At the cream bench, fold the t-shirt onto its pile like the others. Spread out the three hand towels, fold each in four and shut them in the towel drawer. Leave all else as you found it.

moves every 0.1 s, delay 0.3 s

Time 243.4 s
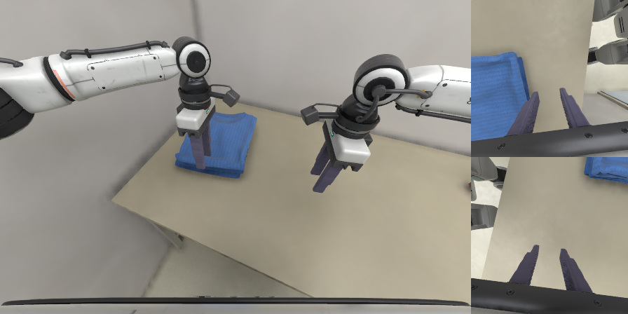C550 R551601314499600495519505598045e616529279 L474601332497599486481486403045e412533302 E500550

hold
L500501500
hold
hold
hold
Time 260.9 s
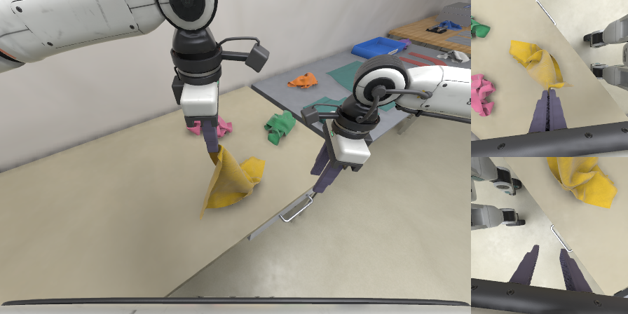C550 R551601314499600495519505598045e616530279 L482572321500600508504508400002e410516298 E500550

L489463499503500500500e493470485
L490463499504500501500e495473485
L490466499504499501500e496475484
L493479499e497484489
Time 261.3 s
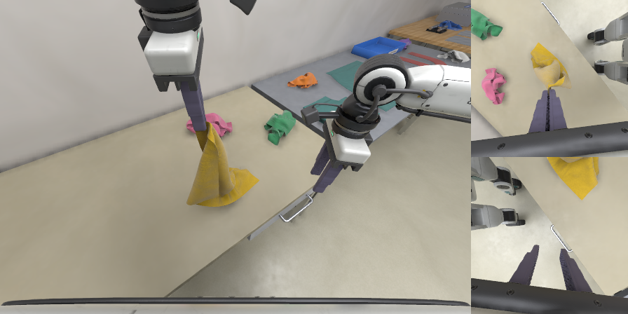C550 R551601314499600495519505598045e616529279 L478555321500599513504513401002e407505293 E500550

Le498494496
hold
hold
hold
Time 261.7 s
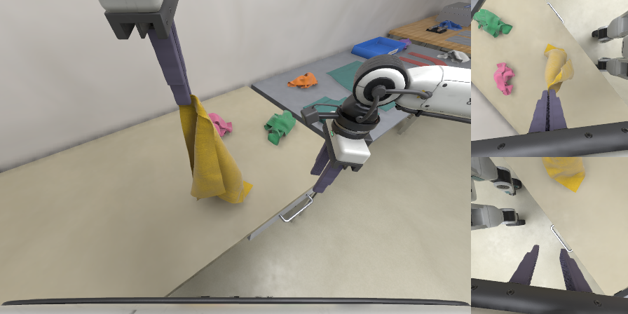C550 R551601314499600495519505598045e616530279 L474543320499598518505518402002e406498288 E500550

hold
L501500500
hold
L501500500
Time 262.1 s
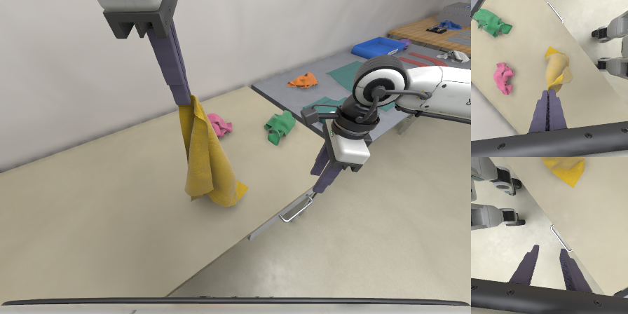C550 R551601314499600495519505598045e616530279 L474544321499598517505517402002e406498288 E500550

hold
hold
hold
hold
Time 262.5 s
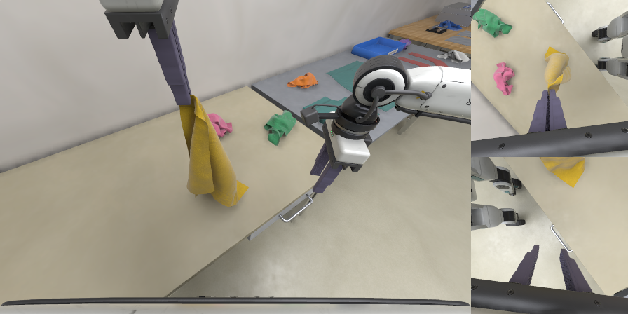C550 R551601314499600495519505598045e616530279 L475544320499598517505517402002e406498288 E500550

hold
hold
hold
hold
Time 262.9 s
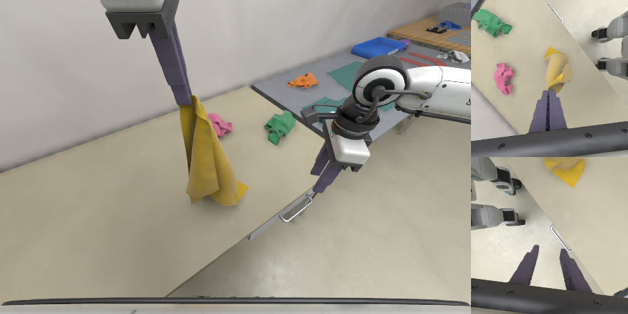C550 R551601314499600495519505598045e616530279 L475544320499598517505517402002e406498288 E500550

hold
hold
hold
hold
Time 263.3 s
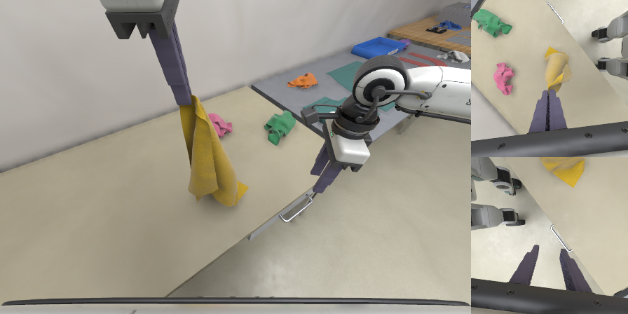C550 R551601314499600495519505598045e616530279 L475544320499598517505517402002e406498288 E500550

hold
hold
hold
hold
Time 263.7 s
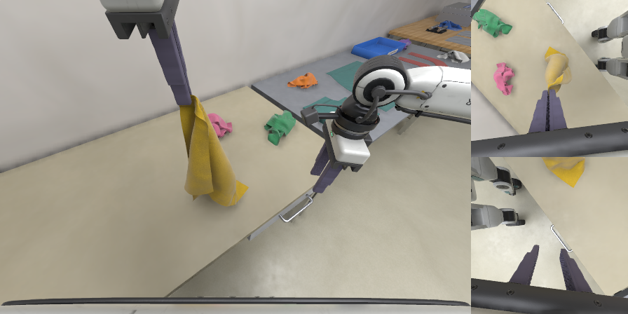C550 R551601314499600495519505598045e616530279 L475544320499598517505517402002e406498288 E500550

hold
hold
hold
hold
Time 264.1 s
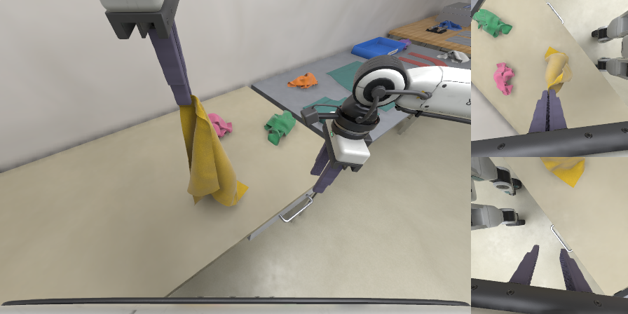C550 R551601314499600495519505598045e616530279 L475544320499598517505517402002e406498288 E500550

hold
hold
hold
hold
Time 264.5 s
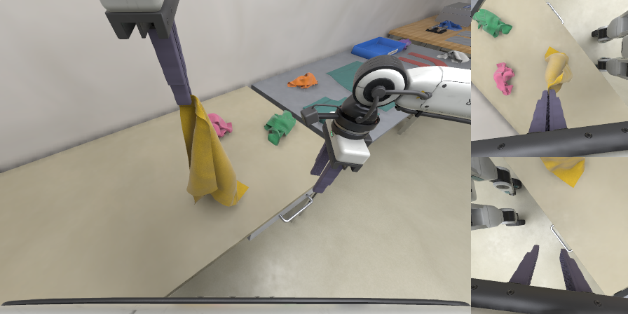C550 R551601314499600495519505598045e616530279 L475544320499598517505517402002e406498288 E500550

hold
hold
hold
hold
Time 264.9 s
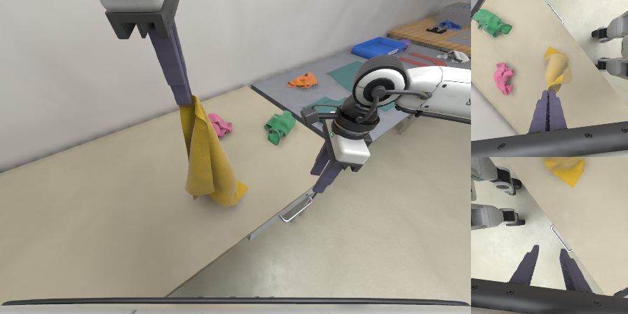C550 R551601314499600495519505598045e616530279 L475544320499598517505517402002e406498288 E500550

hold
hold
hold
hold
